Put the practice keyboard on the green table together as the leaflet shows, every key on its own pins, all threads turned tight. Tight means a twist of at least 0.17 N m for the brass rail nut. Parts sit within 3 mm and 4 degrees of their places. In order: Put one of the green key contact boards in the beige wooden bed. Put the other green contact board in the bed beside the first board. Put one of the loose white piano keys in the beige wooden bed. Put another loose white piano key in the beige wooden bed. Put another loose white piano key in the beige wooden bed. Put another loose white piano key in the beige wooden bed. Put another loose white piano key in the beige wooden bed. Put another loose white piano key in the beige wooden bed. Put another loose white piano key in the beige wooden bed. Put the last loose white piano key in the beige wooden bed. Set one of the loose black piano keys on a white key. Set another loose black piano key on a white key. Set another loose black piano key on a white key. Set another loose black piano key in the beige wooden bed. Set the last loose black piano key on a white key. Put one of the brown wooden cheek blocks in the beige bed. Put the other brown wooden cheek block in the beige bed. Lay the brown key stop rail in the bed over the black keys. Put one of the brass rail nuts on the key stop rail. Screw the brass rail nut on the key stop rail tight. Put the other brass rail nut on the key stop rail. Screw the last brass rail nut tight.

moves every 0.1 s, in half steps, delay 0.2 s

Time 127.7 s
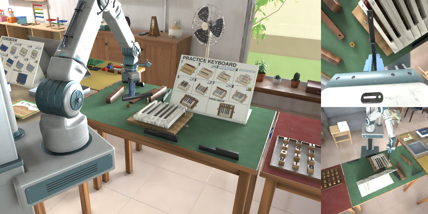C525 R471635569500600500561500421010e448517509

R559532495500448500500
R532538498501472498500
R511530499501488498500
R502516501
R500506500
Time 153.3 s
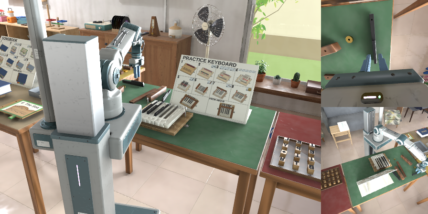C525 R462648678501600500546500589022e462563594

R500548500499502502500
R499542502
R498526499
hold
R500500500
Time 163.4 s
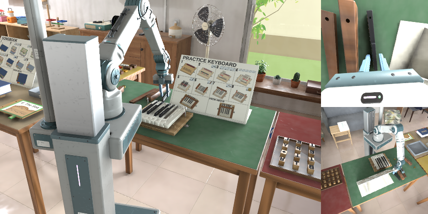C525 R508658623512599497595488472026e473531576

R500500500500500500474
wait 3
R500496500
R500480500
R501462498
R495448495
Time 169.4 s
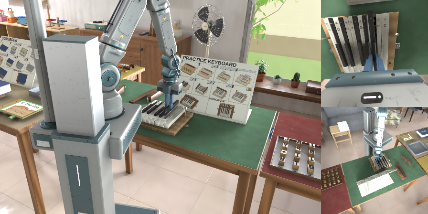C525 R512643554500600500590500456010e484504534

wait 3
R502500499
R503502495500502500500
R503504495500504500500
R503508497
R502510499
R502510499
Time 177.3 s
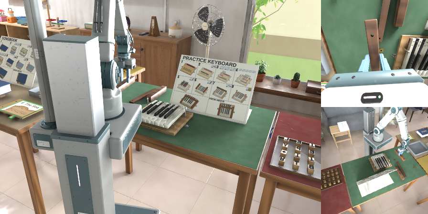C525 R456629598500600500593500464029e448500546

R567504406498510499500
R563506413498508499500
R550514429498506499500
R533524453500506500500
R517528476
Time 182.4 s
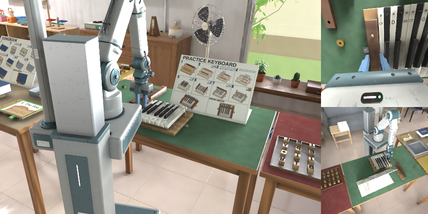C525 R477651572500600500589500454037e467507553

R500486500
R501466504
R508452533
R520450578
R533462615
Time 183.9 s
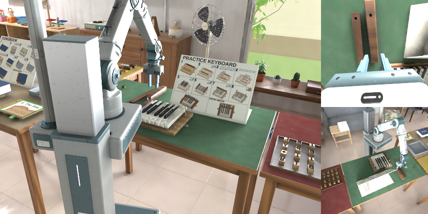C525 R491645625500600500589500454035e465522571

R500500500
hold
hold
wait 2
R508506510500500500508
R514516525
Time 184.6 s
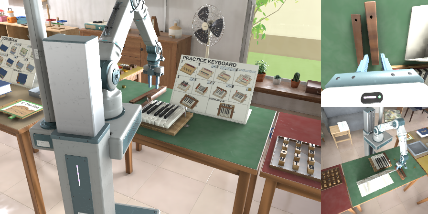C525 R491646626500600500589500454035e465522572

R523530539
R525538546
R519538536
R509532519
R503520505
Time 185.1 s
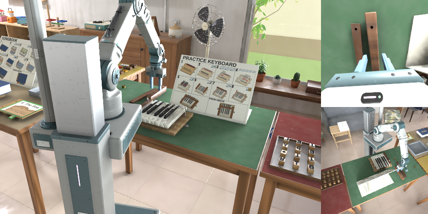C525 R496653635500600500589500454043e468532579

hold
hold
hold
R500498500500500500460
R500500500500500500460
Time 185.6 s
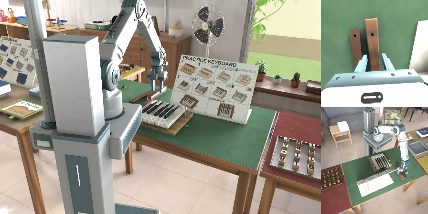C525 R496655635500600500589500454043e469534580

R500500500500500500460
hold
R500488500
R500468500
R498436491
R498404477
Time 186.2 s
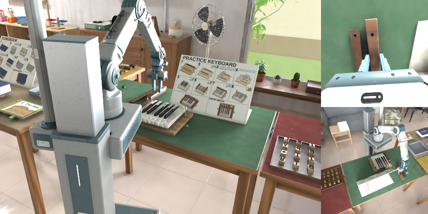C525 R496654635500600500589500454029e468532579

R495392451
R491406417
R490438392
R490468375
R494490368498502501500
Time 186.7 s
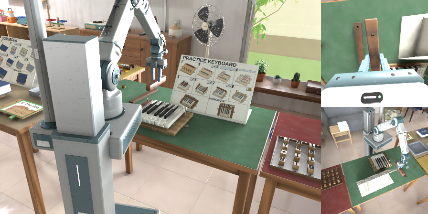C525 R495631623500600501589500454029e464512562

R503498366
R517498368
R531498370
R544500375
R557500381500502500500
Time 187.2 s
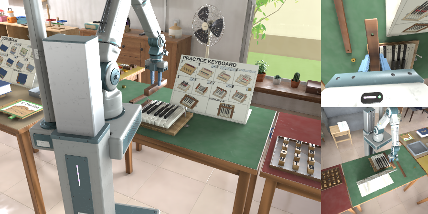C525 R497629589500600500588500453029e465501543

R569500388
R578500397
R579502405
R573506414
R558514431
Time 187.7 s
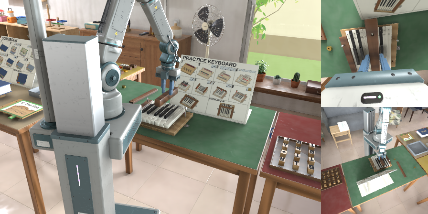C525 R514629560500600500588500453029e473498531

R539524455
R520528479
R508520494
R501510498
R498502499
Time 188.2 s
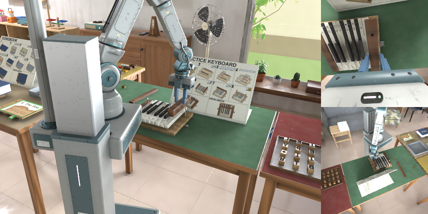C525 R526634547500600500588500453029e482501530

hold
hold
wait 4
R502500499
R503500495500498500500
R504504493500496500500
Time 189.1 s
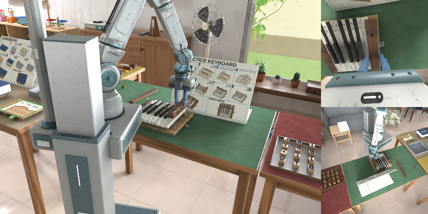C525 R525635547500600500588500453029e482502530

R503506495
R501510498
R500510500
R500512500
R500510500
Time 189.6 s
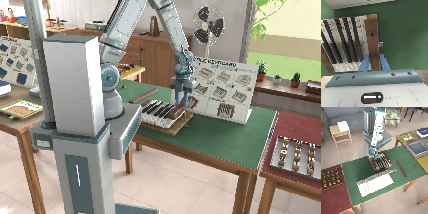C525 R526637546500600500589500454029e484502530

R500514500
R500500500
R501494502
R501496502
hold
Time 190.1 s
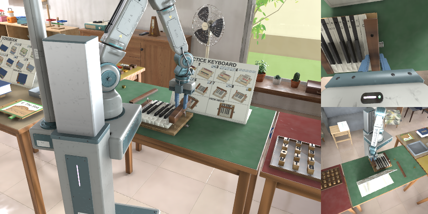C525 R526638546500600500589500454029e485503530

hold
R500498500
hold
R500496500
R500490500
R500488500497500503500
R500490500490500508500
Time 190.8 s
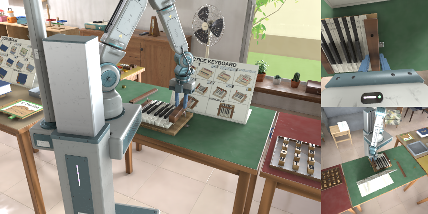C525 R526638546500600500589500454029e484503530

R500492500485498508500
R502492501486500507500
R501494498491500504500
hold
hold
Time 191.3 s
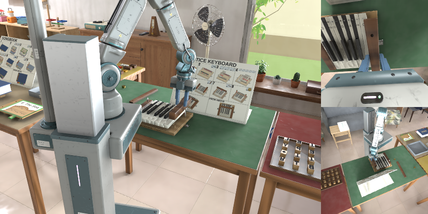C525 R526635546495599491589500454029e483504534

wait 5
R500502500
R500504500
R499506502
R498506501
hold
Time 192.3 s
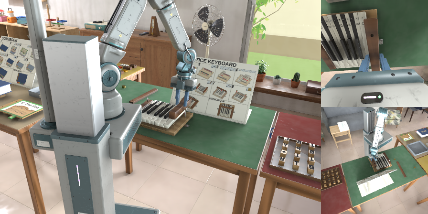C525 R526636546495599490589500455029e484504535

R498502499
R499502498
hold
R501502498
R502502499
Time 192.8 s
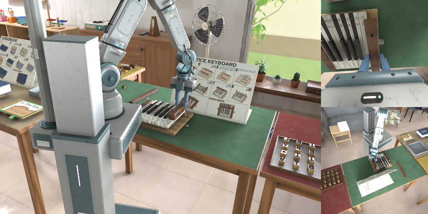C525 R526637546495599490589500455029e484504535

R502502501
hold
R499502502
hold
R500506500
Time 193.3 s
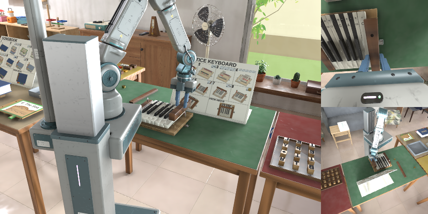C525 R526637546495599490589500455029e485505535

R500508500
R500510500
R500510500
R501512498
R500512500
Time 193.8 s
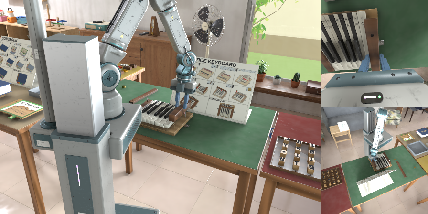C525 R526640546495599490589500455029e486506536

R500510500
R500510500
R498510499
R498512499
R500512500
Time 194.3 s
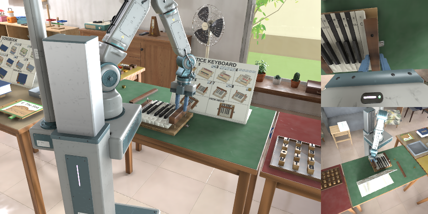C525 R526643546495599490589500455029e489508538

R500510500
R500510500
R500510500
R500512500
R499512502
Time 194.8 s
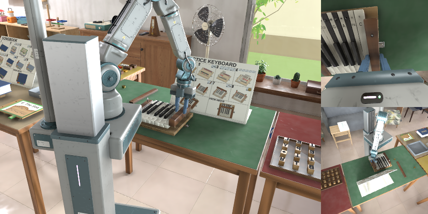C525 R526646545495599490589500455029e491510539

R500510500
R500510500
R500510500
R500512500
R500510500
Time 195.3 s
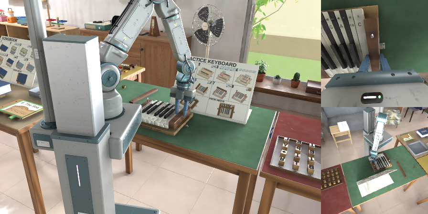C525 R526649546495599490589500455029e493511540

R500508500
R500504500
hold
hold
R500500500500500500510
